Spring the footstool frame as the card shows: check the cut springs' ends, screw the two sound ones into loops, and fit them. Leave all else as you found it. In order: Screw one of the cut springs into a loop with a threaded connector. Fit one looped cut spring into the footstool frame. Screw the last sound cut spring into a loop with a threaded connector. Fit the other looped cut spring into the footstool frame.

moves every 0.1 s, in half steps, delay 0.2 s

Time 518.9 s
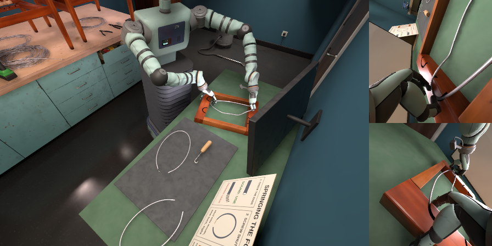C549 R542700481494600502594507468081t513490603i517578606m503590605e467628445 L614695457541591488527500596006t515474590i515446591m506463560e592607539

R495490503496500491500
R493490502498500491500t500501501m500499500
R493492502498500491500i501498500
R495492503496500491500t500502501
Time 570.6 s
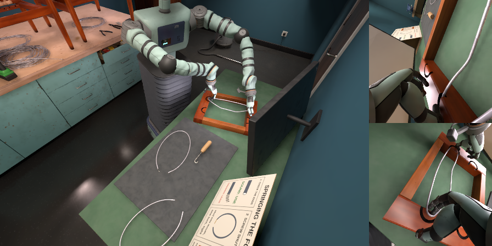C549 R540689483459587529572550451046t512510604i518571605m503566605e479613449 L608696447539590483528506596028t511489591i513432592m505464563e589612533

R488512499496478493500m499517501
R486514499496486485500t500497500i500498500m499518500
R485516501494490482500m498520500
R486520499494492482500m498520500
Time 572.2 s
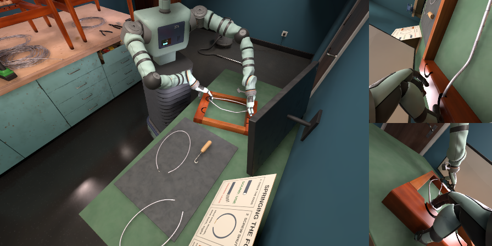C549 R536697482521597492592477468061t512506604i519576605m502584606e458633442 L608695447540590483528506596028t511489591i513433591m505464563e589612533

R495498503502498507500i499487500m500490499
R495500503i499486500m500490499
Rm500490499
Ri500486500m500490499
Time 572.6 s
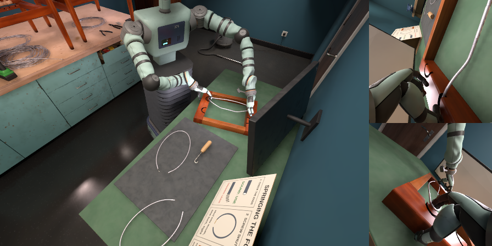C549 R536697482525596491591474469058t512506604i518576605m504577605e457634442 L608695447539590483528506596029t512489591i513432591m505464563e589612533

Ri500486500m500490499
Ri500485500m500489499
R493500504501502502500t500497500i500488500m500492499
R492500506503506505500
R492500508504510507500t500496500i499490500m501494499
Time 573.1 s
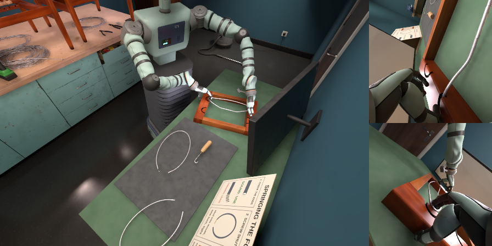C549 R537697482525597491591474469056t512506605i518574605m503575605e457634442 L608695447539590483528506596029t512489591i513432592m505464563e589612533

R492500508504512509500t500496500i499492500m501495499 Lt510504501
R491500510504512509500
R491498510504512509500t501496500i500495501m500497500
R491498510504512509500m500495500 Lt509504501
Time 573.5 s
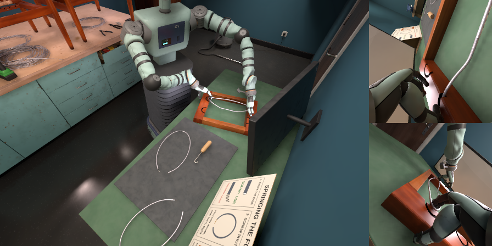C549 R536697483519598492590479461063t512502605i518576605m504578605e458635444 L608695447539590483528506596029t512489591i513432592m505464563e589612533

R493498511507516504500t500496500i500496502m500496500e505514512
R497498512510522500500t500497500i499495502m499495500e503520515
R499498512510524500500t500496500i499496502m499496500e502526519 Lt509504501
R499498512511524498500t500497500i499497501m499496501e501526521
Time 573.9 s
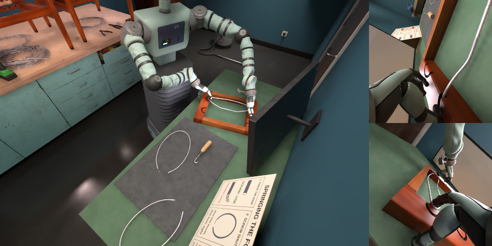C549 R536696485514599494585485450072t513498605i518581606m504583605e459637446 L608695447539590483528506596029t511489591i513432592m505464563e589612533

R499500512511524498500t500497500i499498501m499496501 Lt508504501
R500500510511524498500i500498501
R498498508516516492500i500498501 Lt508503501
R495500505520508484500 Lt509503501
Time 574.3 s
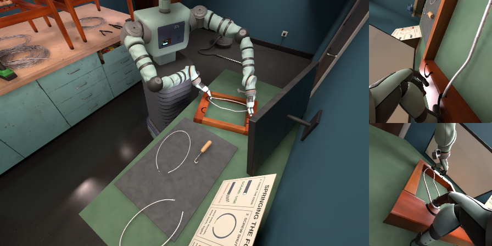C549 R537696487514599499575489435080t512493604i517584606m504588605e460643450 L608695447539590483527506596029t511489591i513432592m505464563e589612533

R495500503521504480500i500497501m499491501
R495500503522504479500i500498501e468502486
R495500503522504479500m498490501 Lt508503501
R496500501521504480500m498489501
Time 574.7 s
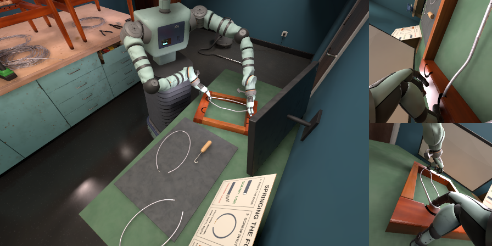C549 R537695487527596512570489429081t513493604i517584606m504589605e455645450 L608695447539590483527506596028t511489591i513432592m505464563e589612533

R495500503523506481500i501499500m498489501
R495500503523504481500m498488501
R493502502524504479500i501500500e466510496
R495502503521504480500i501501499m497488501 Li500501499
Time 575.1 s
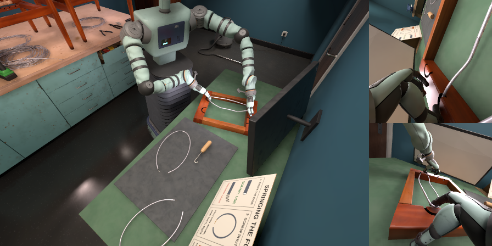C549 R537694488542587525566490425080t513493604i517583606m505588605e448647448 L608696447539590483527506596028t511489591i513432592m505464563e589612533

R495502505513502489500i501502499m497487501
R495502505507502498500i501502499
Ri501502499m496486501 Lt507503501
Ri500502498 Li500499501
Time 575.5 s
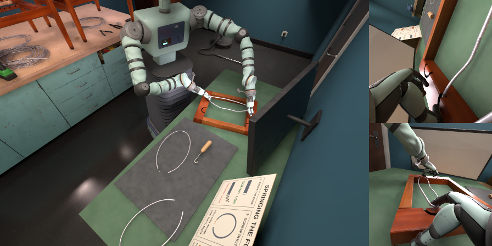C549 R537694488552579533564491424080t513493604i518583606m505588605e442648447 L608696447540590484527505596028t511489591i513433591m505464563e589612533

Ri500502498m496485501
Ri500503497
R497504503501500502500i501504497 L500516502
R497504503493498511500i501503498m496484500 L499504504495500503500
R497504503485496521500i500501500m497484500 L494492507t504500501i500501500
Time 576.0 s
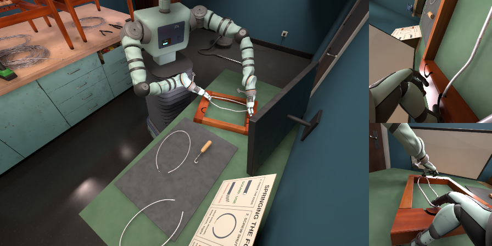C549 R537694488552579534564491423081t513493604i518585606m504588605e442648447 L608696447539590484527506596028t511489591i513432591m505464563e589612533

R497504503482494524500i500499502m497484501 L477482517501500506500
R497502503480492522500t500501500i499497501e538476495 L460472529506500508500t501498500i500502500
R496502501477488519500i500497501 L453468534510500509500t499496499i500503499m500500499
R492504500478482515500t500502500i500497500 L449470533510500509500t499492498i501506498m500500498
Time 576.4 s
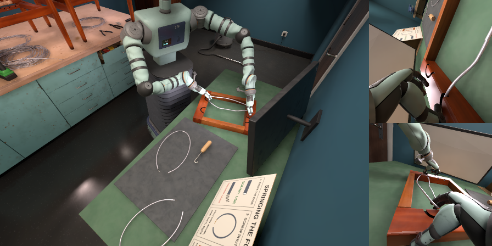C549 R538695487541587526568490427078t513493604i518587604m502579605e447646446 L606694449537591483527506596029t515489592i513433592m505464563e591612537

R490504498478482513500t500501500m499494500 L436478536509500513500t499498499i500502500m500500499
R491504496476482513500t500502500i500498500m500494500 L422486541508500516500t500495499i501505499m500500498
R493504496474480512500t500501500i500498500m500496499 L418490542506500518500t500502500i500500501m500500501
R493504496474480512500t500503500i500497500m501496499 L416492541506500518500t500498499i501505499m500500499
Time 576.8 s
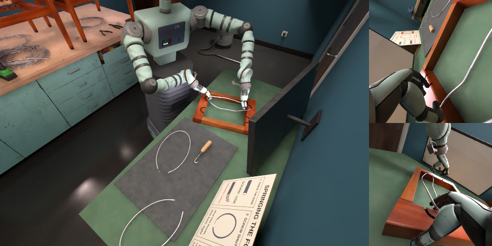C549 R537696486528595513577486438073t513495604i518584605m502578606e453641445 L594688456530595490527502596021t514484590i514437590m505464561e594605543

R493504496480480507500t500502500i500497500m501500499e518476492 L414492541506500518500t500501500i500498501m500500502
R493502494484480500500t500502500i500496500m501499500e511476490 L416492541506500518500t500499500i500502500m500500501
R494502492484480498500t500503500m501498500 L420500540507502520500t500500501i499498501
R495500495486480499500t500502500m500502500 L425508537507502522500t500499501i500500501
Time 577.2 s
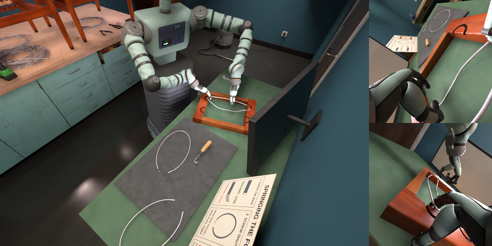C549 R536697485520598499587482454069t513498605i517581605m503576605e457636444 L576687465518598493527502596018t514483590i514440590m505464561e596606549

R497500497492486498500m500503500 L427512536507500522500t500498500i500502500
L432512535507500522500t500499500i500501500
Ri501499501m500503501 L451516525504500517500
Rm500502500 L474518512502500509500i500499500
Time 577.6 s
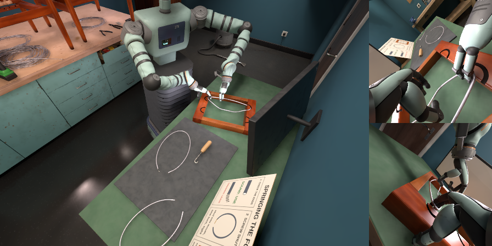C549 R535698483522597493592476468066t513500605i517579605m503577605e457633442 L559688473502600498527501596018t514482591i514439592m505464562e597609552

Rm500501500 L484520506502500507500
L485520504502500507500
hold
L496500501
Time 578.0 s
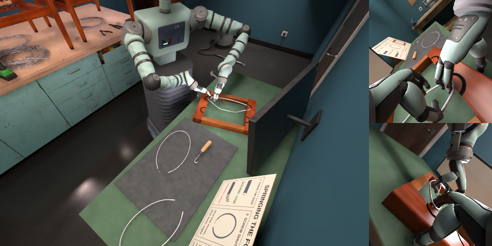C549 R535698483522597493592476468067t513500605i518579606m503580605e457633442 L552693477493600501527501596017t514482590i514440591m505464562e596613553

hold
Ri500498500m500499500
hold
hold
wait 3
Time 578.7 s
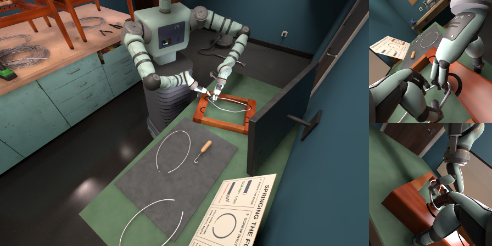C549 R535698483522597493592476468066t513500605i518578606m504579605e457633442 L551694477491600501527501596018t514482590i514439591m505464562e596615553

R500496500i499500500
hold
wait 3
R496498501498498500500 L495502503
R496498501498496500500i501500499 L493506504502498499500
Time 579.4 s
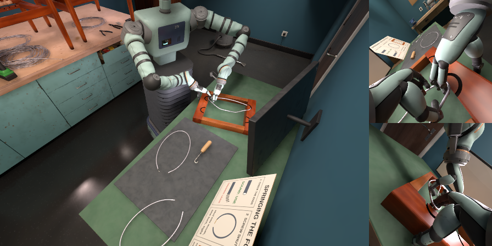C549 R536698483522597493592476468066t513500605i517578605m504579605e458633442 L551694477491600501527501596018t514482590i514439591m505464562e596615553

R496494501 L493506504
R496492501 L493504502
R496492501i500501500 L495502503
R496492501
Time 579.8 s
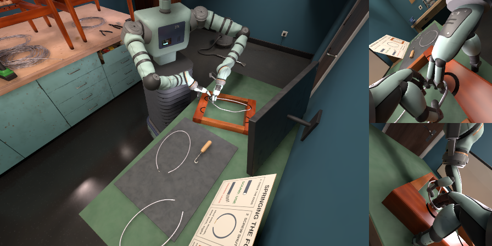C549 R535697483523597492592476470066t513500605i518578605m504579605e457632441 L550696478492600502526500597018t513482590i514439591m505464562e595616553

R498492501
R498492501 L496498501t501501500
hold
hold
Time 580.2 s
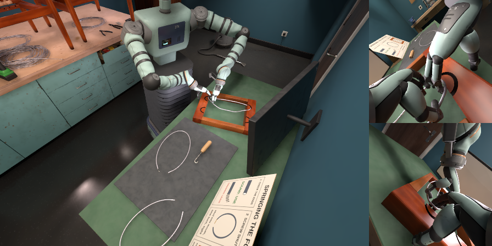C549 R535696483523597492592476470066t513500605i518579605m504579605e457632441 L550696478492600502526500597017t513482590i514439591m505464562e595617553

hold
R496496499 L493498502
R496494499 L488498505
R498492501 L486498505
R498492501 L488500505
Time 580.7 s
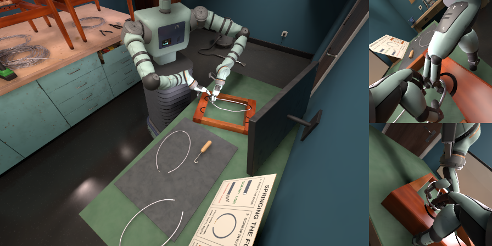C549 R535696483523597492592476470066t513500605i518579605m504578605e457632441 L549697478492600502526500597018t514482590i514439591m505464562e595617553

R496494501 L491500504t501500501i500500501
R496494501 L491498502
R496492501
L493498502t503501501
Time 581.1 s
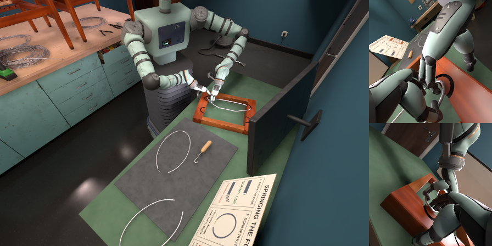C549 R535695483523597492592476470066t513500605i518579605m504579605e457631441 L547697479492600502526500597018t513482590i514439592m505464562e595618553

R496496501
Li500500499
Lt504501500
hold
